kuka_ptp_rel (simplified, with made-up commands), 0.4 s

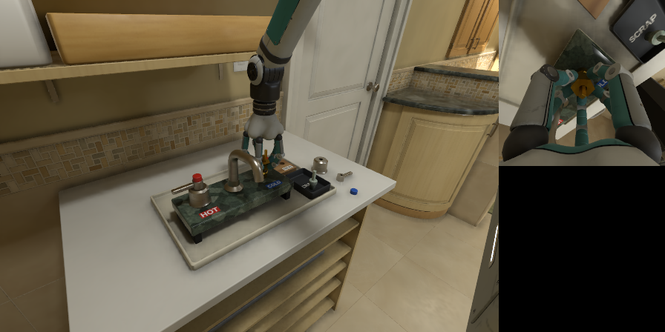R joints 12 50 94 0 36 -167, 613 -118 118, 0 0 -100, -90 43 0, 29, tips 0 -24 146, 26 -9 146, 14 19 146, -12 16 146, -19 -7 146. Torso joints 861. Base. Camera 205 346 469, 61 -61 -51, -71 -71 0

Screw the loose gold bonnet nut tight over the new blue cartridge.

PTP_REL {A1 -0.04, A2 1.13, A3 -0.51, A4 0.00, A5 -0.61, A6 0.04}
GRIP(13.8)
SET_thumb({thumb_x 0.0, thumb_y 1.0, thumb_z -1.0})
SET_index({index_x -3.0, index_y 0.4, index_z -2.5})
SET_middle({middle_x -1.4, middle_y -2.6, middle_z -1.5})
SET_ring({ring_x 1.0, ring_y -1.6, ring_z -1.1})
SET_little({little_x 1.5, little_y 1.0, little_z -1.0})
